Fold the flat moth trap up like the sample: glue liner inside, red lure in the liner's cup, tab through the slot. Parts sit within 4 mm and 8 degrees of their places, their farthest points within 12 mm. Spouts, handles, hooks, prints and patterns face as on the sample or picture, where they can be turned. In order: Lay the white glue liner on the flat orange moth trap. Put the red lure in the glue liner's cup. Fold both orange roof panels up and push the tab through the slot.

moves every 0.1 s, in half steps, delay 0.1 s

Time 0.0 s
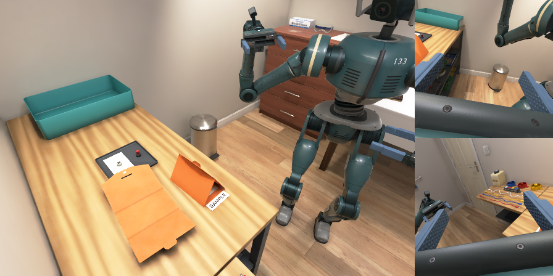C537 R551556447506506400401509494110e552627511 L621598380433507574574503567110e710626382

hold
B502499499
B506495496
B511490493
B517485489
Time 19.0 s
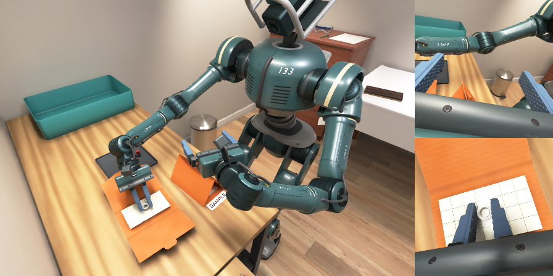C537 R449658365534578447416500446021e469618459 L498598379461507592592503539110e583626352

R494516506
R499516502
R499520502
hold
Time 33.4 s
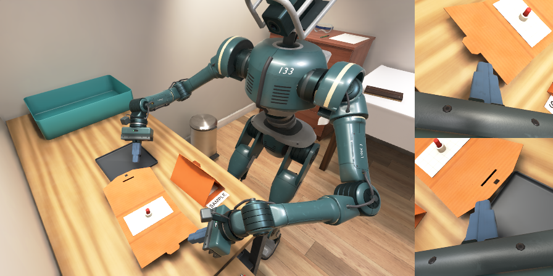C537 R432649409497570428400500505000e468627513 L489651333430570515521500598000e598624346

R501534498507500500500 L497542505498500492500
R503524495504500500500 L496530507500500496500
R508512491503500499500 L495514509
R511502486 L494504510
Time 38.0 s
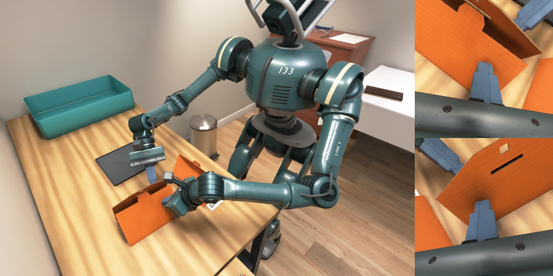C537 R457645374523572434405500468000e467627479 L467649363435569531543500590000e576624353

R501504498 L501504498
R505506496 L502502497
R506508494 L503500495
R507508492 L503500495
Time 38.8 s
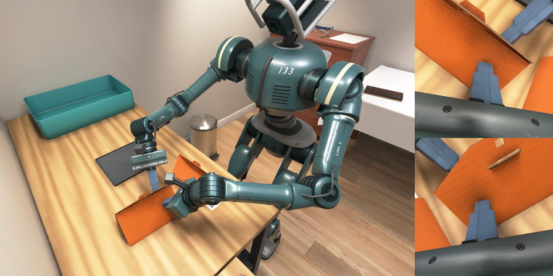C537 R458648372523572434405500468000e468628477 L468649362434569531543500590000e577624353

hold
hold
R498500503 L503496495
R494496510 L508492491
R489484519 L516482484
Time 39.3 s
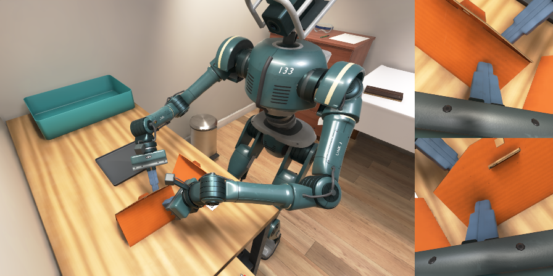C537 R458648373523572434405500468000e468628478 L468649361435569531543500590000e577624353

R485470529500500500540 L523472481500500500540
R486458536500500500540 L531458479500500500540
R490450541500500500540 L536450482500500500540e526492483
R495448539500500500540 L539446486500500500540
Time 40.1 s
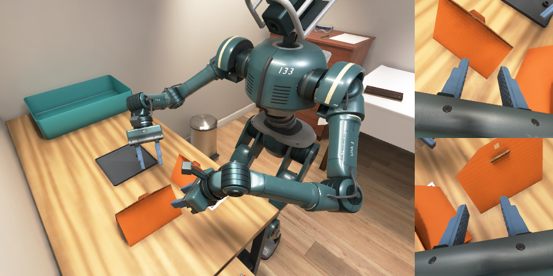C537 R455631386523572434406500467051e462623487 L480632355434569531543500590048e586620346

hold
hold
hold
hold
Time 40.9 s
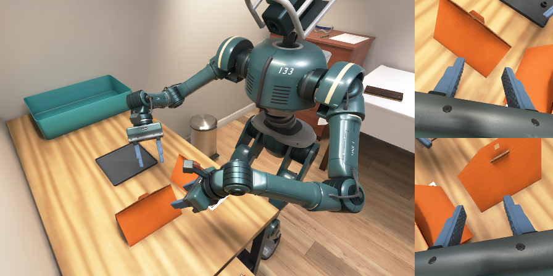C537 R455630387523572434405500468055e462622488 L481631355434569531543500590056e587619346

done
